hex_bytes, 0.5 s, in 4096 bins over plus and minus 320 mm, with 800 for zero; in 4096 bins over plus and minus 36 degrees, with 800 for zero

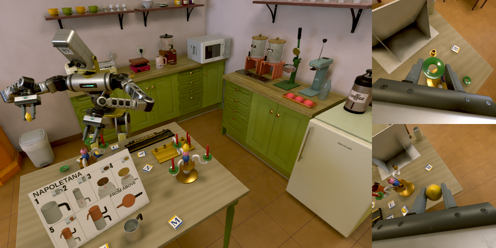R -879 572 979, 18 69 -70, -97 1 -25, 32. L -525 651 869, -23 70 -68, -95 -1 31, 48. Base. Camera 914, -2 55 84, 100 3 0

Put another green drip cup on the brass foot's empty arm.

800800800800800800CC184780CA817917DB852A29800800800
